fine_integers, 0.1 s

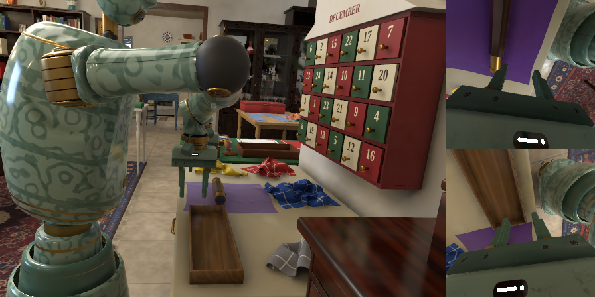R 367 -121 826, 0 1 -100, -100 0 0, 45. L 395 112 823, 0 -1 -100, -100 0 0, 52. Base. Camera 342 -908 1118, 12 97 -21, 99 -11 6
36732,-12148,82621,-22150,22212,50,4544,39493,11188,82292,22121,-22220,96,5183,0,0,0

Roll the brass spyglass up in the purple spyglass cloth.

36704,-12158,82646,-22108,22184,61,4544,39284,11403,82264,22128,-22238,3,5183,-2,-3,3
